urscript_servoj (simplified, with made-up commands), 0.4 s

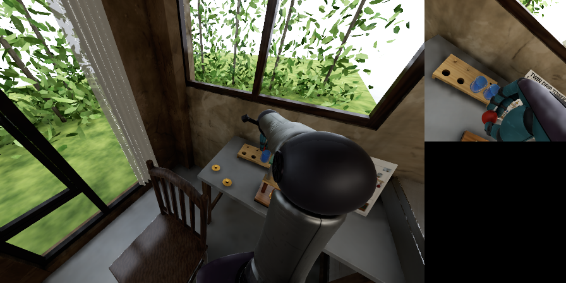R joints 5 10 -14 99 -21 40 40, 526 -189 1070, 0 1 -100, 69 -72 0, 14, tips 15 31 124, 24 62 126, 5 59 124, -10 43 56, -22 42 51. Torso joints 631. Base. Camera 27 141 1530, 78 -11 -62, -14 -99 0
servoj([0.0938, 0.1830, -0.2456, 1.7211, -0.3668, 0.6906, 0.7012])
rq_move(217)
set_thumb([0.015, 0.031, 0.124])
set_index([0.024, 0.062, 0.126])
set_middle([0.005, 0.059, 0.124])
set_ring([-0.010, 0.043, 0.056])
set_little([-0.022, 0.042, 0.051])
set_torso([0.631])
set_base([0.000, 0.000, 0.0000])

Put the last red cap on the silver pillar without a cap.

servoj([0.1264, 0.0079, -0.2903, 1.8234, -0.4079, 0.7733, 0.7073])
rq_move(255)
set_thumb([0.019, 0.063, 0.110])
set_index([0.021, 0.043, 0.118])
set_middle([0.005, 0.045, 0.117])
set_little([-0.021, 0.041, 0.051])
